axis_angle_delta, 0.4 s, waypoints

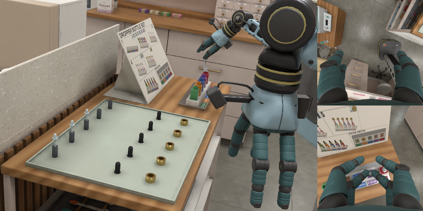R 220 -762 1042, 53 -36 -77, -57 -82 0, 23, tips 19 -20 131, 19 20 131, -19 10 132, -19 -10 132. L 357 403 1162, 0 0 -100, 0 -100 0, 112, tips 19 66 131, 19 -66 131, -19 -66 131, -19 66 131. Base. Camera 564 903 1459, -10 -92 -38, -99 6 10

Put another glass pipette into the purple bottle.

right position: -0.1 0.0 -4.5; gripper: 2.3; thumb: 0.0 0.0 0.0; index: 0.0 0.0 0.0; middle: 0.0 -0.9 -0.4; ring: 0.0 0.9 -0.4
left position: 0.0 0.0 0.0; rotation: -0.29 0.96 0.01 0.1
base: 0.0 0.0 0.0
